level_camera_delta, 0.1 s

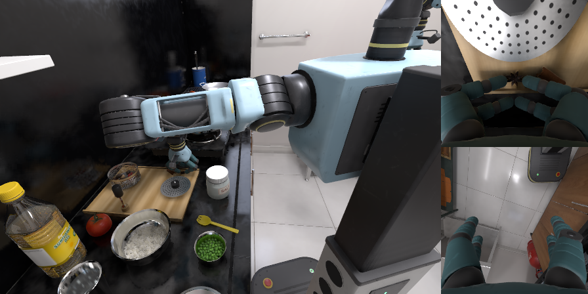R 649 198 791, 0 100 0, -98 0 -22, 112, tips 19 -66 131, 19 66 131, -19 66 131, -19 -66 131. L -177 529 659, 2 99 14, -99 0 17, 19, tips 19 18 109, 19 -18 108, -19 -9 109, -19 8 109. Base. Camera 535, -3 54 84, 100 5 0

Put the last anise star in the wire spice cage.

R500500500500500500500 L500500500500500500499t500499500i500501500m500503499r500497499 B500500500
